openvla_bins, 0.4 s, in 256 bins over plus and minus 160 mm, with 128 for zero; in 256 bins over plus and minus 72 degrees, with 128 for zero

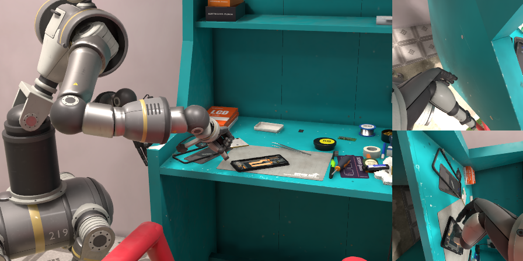R 88 74 1636, 59 74 31, -3 -37 93, 0, tips 14 30 90, 15 49 92, 6 37 62, -8 34 55, -17 33 50. L -136 74 1828, 26 67 -69, -33 -61 -72, 81, tips 13 10 103, 18 -89 104, 3 -89 105, -11 -90 102, -24 -88 86. Camera 1407, -3 -94 -34

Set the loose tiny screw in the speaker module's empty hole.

128 128 129 129 117 96 0 128 128 128 128 128 128 128 128 128 128 128 128 128 128 128 128 128 128 128 128 128 255 128 128 128 128 128 128 128 128 128 128 128 128 128 128 128
